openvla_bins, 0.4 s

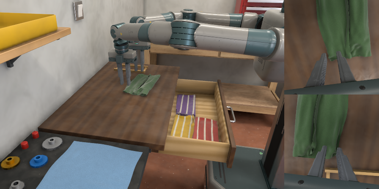R -17 -149 1355, 3 93 36, -95 -9 30, 26. L -85 -63 1180, 6 87 50, 95 11 -30, 26. Base. Camera 1333, 1 -89 -45

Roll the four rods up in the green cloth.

126 136 131 131 128 128 52 128 135 134 125 123 127 52 128 128 128
